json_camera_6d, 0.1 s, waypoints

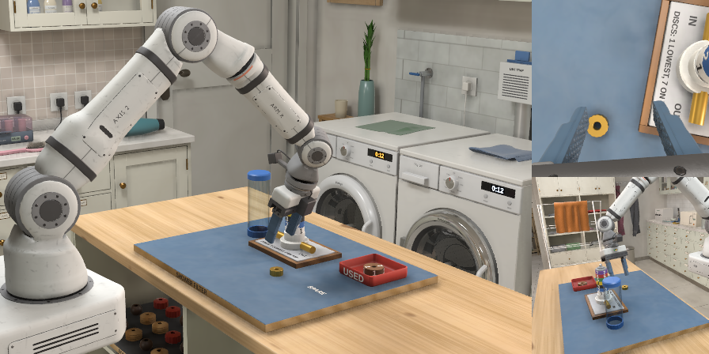R 33 123 1851, -29 83 47, 64 -19 74, 62. Camera 683, 1 -97 -25
{"arm": {"position": [0.033, 0.123, 1.851], "rotation": [-0.707, -0.520, 0.479, 0.643, -0.191, 0.742], "gripper": 0.062}}

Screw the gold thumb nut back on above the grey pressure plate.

{"arm": {"position": [0.019, 0.145, 1.823], "rotation": [-0.993, -0.087, 0.079, 0.099, -0.244, 0.965], "gripper": 0.062}}
